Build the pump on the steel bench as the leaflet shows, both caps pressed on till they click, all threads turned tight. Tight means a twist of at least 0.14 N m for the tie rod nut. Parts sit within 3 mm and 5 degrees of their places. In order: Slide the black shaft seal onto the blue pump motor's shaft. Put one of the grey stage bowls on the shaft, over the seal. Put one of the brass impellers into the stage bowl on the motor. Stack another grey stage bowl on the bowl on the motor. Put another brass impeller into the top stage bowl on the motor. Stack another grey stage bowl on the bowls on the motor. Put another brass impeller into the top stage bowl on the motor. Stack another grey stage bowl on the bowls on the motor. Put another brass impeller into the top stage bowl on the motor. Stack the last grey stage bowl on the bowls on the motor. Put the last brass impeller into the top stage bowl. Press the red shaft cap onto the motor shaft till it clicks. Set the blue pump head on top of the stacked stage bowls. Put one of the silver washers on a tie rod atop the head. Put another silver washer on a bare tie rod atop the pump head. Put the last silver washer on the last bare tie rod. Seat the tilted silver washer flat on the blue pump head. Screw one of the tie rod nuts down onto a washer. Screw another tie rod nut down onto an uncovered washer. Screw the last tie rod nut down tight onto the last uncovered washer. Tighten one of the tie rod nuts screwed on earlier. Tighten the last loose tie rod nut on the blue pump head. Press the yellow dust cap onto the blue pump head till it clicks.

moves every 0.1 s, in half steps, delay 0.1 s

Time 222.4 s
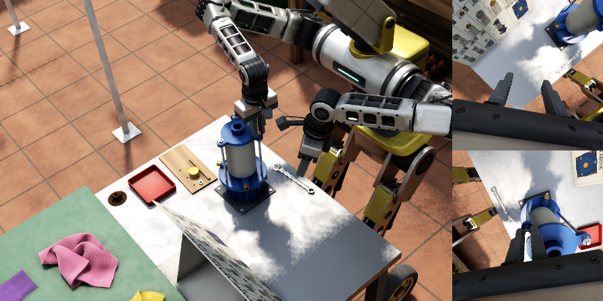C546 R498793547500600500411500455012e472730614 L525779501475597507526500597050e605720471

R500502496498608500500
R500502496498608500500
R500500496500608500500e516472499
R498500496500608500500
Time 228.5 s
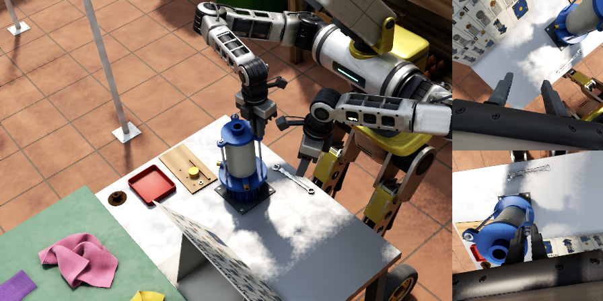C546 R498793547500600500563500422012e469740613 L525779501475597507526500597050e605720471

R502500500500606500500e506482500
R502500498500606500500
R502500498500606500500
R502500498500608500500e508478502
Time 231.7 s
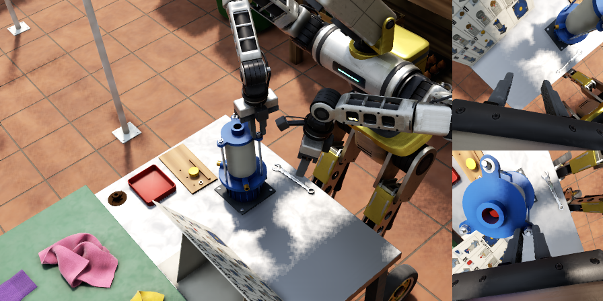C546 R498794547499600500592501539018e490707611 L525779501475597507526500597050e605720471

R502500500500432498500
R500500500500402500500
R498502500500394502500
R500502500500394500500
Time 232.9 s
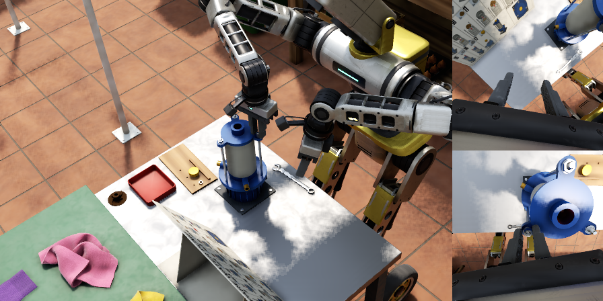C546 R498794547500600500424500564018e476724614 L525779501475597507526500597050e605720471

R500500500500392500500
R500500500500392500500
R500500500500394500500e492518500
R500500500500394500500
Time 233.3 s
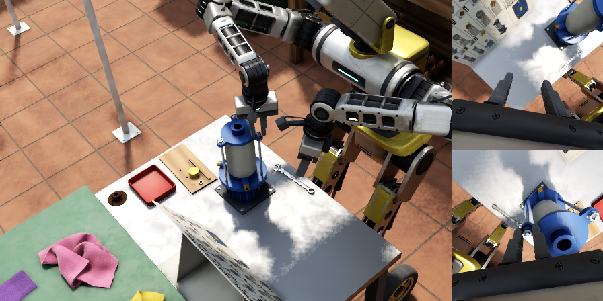C546 R498794547500600500402500479018e473729613 L525780501475597507526500597050e605720471

R500500500500392500500
R500502500500392500500e492518498
R500502500500394500500
R502500500500394500500
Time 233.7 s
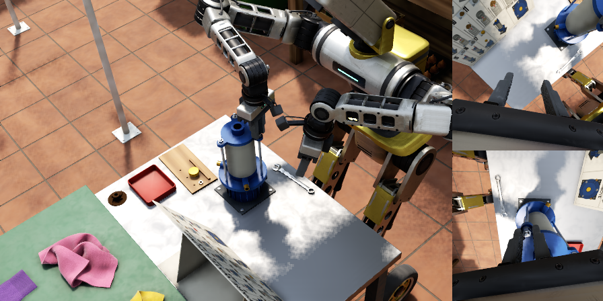C546 R498794547500600500439500421018e471733613 L525779501475597507526500597050e605720471

R500500500500392500500
R500500500500392500500e494516498
R500500500500394500500
R500500500500394500500
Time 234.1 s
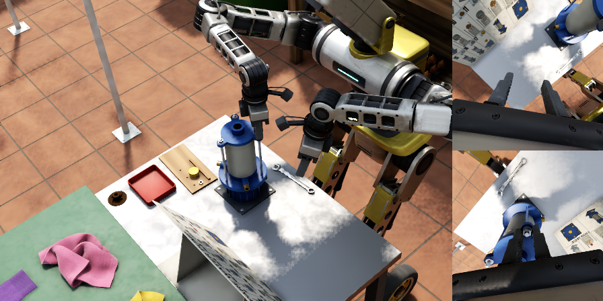C546 R498794547500600500525500403018e469738613 L525779501475597507526500597050e605720471

R500500500500394500500e496516496
R500500500500416500500
R500500500500460500500
R500500500500490500500
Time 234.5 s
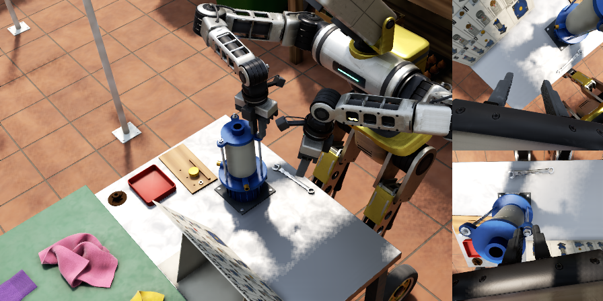C546 R498794547500600500579500439018e468741613 L525780501475597507526500597050e605720471

hold
R500500500500500500495
hold
R500500500500500500496
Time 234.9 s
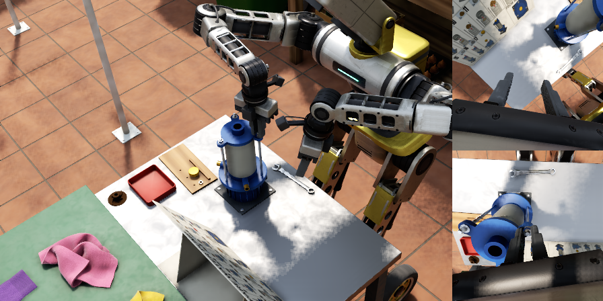C546 R498794547500600500580500440013e468741613 L525779501475597507526500597050e605720471

hold
R500500500500500500496
hold
R500500500500524500500
R500500498500568500500
R500500498500598500500e506480500
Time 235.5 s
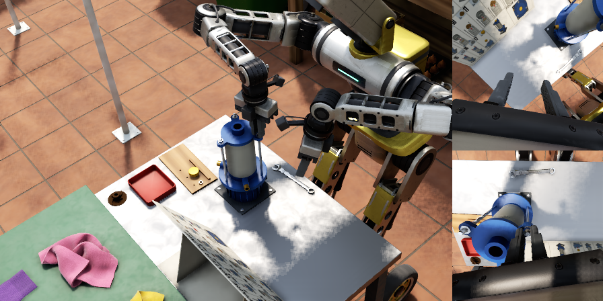C546 R498794547500600500576500435012e468741613 L525779501475597507526500597050e605720471

R500500498500606500500
R502500498500606500500
R502500498500606500500e506482502
R502500498500606500500
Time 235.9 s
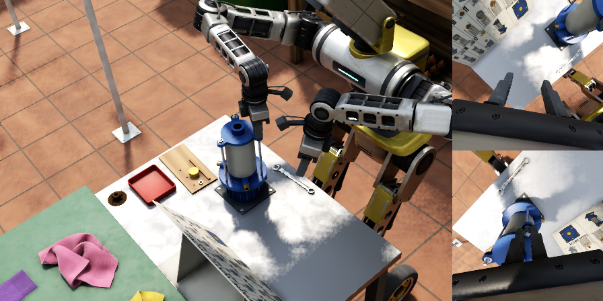C546 R498794547500600500510500400012e469738613 L525779501475597507526500597050e605720471

R502500498500606500500
R502500498500608500500e508478502
R500500498500608500500
R500500496498606500500
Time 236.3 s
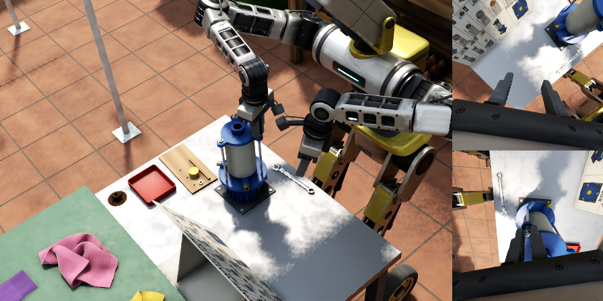C546 R498794547500600500435500424012e471733613 L525779501475597507526500597050e605720471

R500500496498606500500e512476501
R500500496500606500500
R500500496500608500500
R500500496500608502500
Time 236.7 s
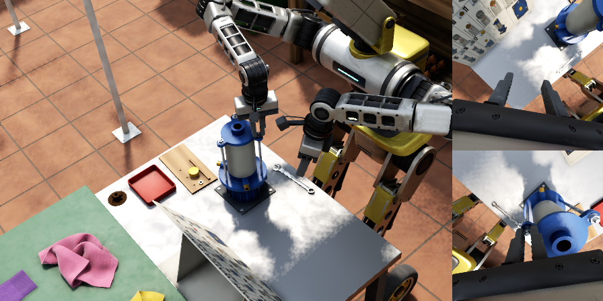C546 R498794547500600500400500493012e473729614 L525779501475597507526500597050e605720471

R500500496498606502500e516472499
R498500496498606502500
R498500496500608500500
R498500496500608500500e518472497
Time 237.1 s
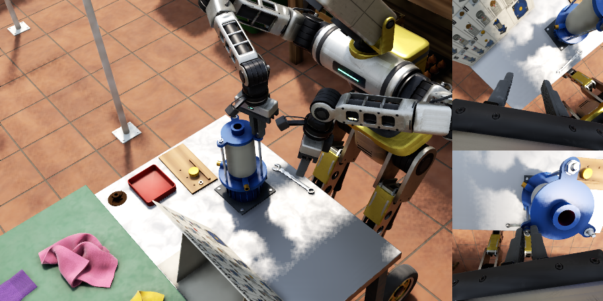C546 R498794547500600500426500567012e476724614 L525779501475597507526500597050e605720471

R498500498500606502500
R498500498500606502500
R498500498500606502500
R498500498500608502500e526468496
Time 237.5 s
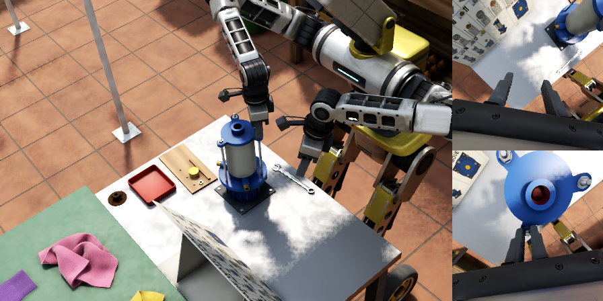C546 R498794547500600500497500600012e480718613 L525779501475597507526500597050e605720471

R498500498500608500500
R498500498500606500500
R498500500500606502500
R498500500500584502500
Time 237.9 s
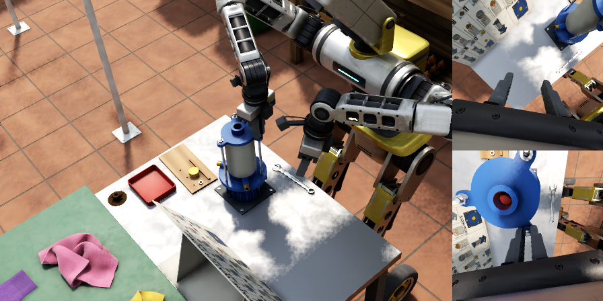C546 R498794547500600500570500571012e485712612 L525779501475597507526500597050e605720471

R498500500500540500500
R498500500500510500500
hold
hold
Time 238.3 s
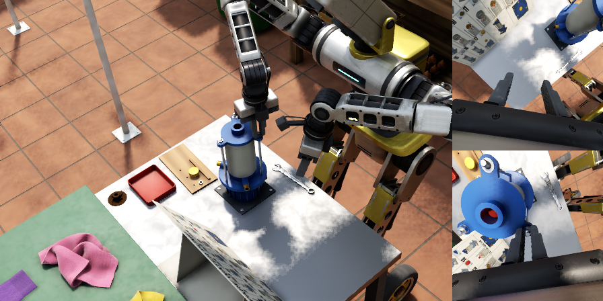C546 R498794547500600500592500540012e488709611 L525779501475597507526500597050e605720471

R498500500500498500510
R498500500500498500506
hold
hold
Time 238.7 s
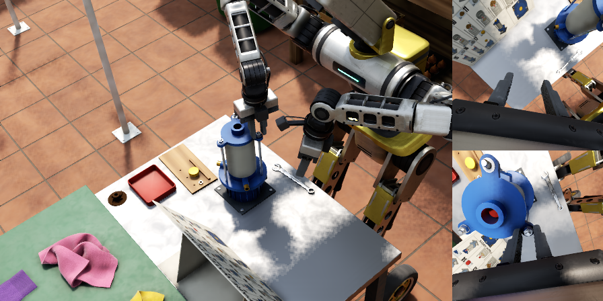C546 R498794547500600500592500540018e488709612 L525779501475597507526500597050e605720471

R502500500500476500500
R502500500500436500500
R500500500500406500500e478522505
R500500500500396500500
